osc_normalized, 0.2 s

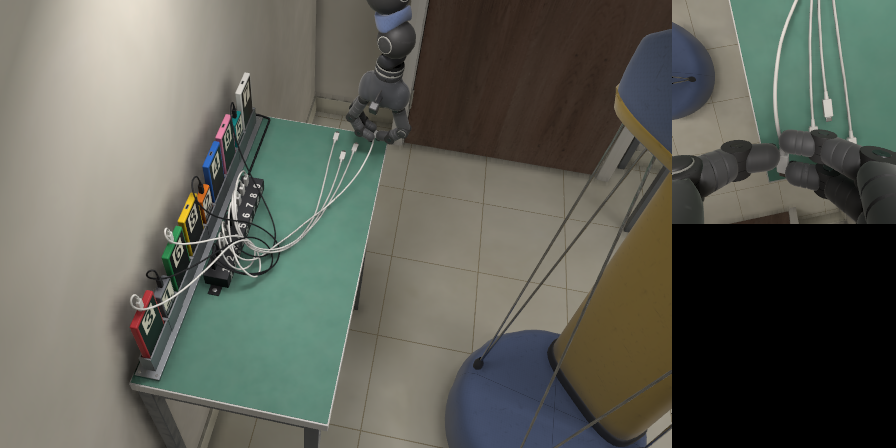R 345 -571 864, 8 -1 -100, 65 -76 6, 1, tips 0 -15 159, 15 5 160, -15 12 160. Base. Camera 896 324 1889, -28 -54 -79, -91 41 4

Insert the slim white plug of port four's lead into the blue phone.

[0.040, 0.006, 0.045, 0.025, -0.057, -0.011, 1.00, 0.000, 0.007, -0.004, 0.000, -0.007, -0.003, 0.000, 0.000, 0.000, 0.000, 0.000, 0.000]
